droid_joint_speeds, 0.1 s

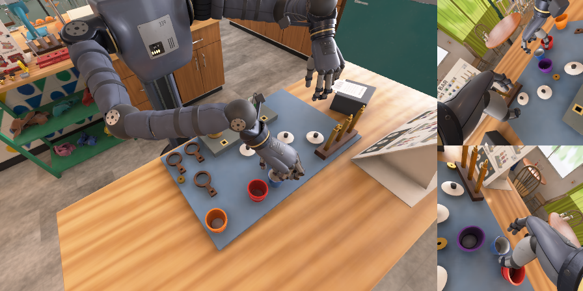R joints 70 9 -62 61 51 -64 16, 698 8 90, 0 0 -100, 87 50 0, 64, tips 15 7 124, 24 86 125, 6 86 125, -10 40 66, -21 39 59. L joints 72 50 -55 94 74 -74 8, 610 240 194, 0 0 -100, -87 50 0, 51, tips 15 -14 125, 24 -79 125, 6 -79 125, -10 -40 66, -21 -39 60. Torso joints 699. Base. Camera 860 -269 589, -54 32 -78, 61 78 -10

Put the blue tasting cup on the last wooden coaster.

[-0.14, 0.01, -0.03, -0.01, -0.08, 0.13, 0.00, 0.33, 0.000, 0.000, 0.000, 0.000, 0.000, 0.000, 0.000, 0.000, 0.000, 0.000, 0.000, 0.000, 0.000, 0.000, 0.000, 0.00, 0.00, 0.00, 0.00, 0.00, 0.00, 0.00, 0.47, 0.000, 0.000, 0.000, 0.000, 0.000, 0.000, 0.000, 0.000, 0.000, 0.000, 0.000, 0.000, 0.000, 0.000, 0.000, -0.001, 0.000, 0.000, 0.00]
